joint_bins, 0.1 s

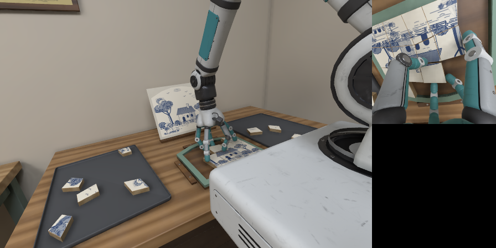R joints 0 29 118 -6 42 -16, 479 -14 31, -16 -7 -98, 92 35 -18, 55, tips 0 -35 146, 89 -29 145, 21 29 147, -21 29 147, -89 -30 144. Torso joints 692. Base. Camera -8 317 341, 86 -38 -34, -43 -90 -9

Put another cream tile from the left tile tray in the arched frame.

128 127 128 128 128 128 99 128 128 128 128 128 128 128 128 128 128 128 128 128 128 128 128 128 128 128
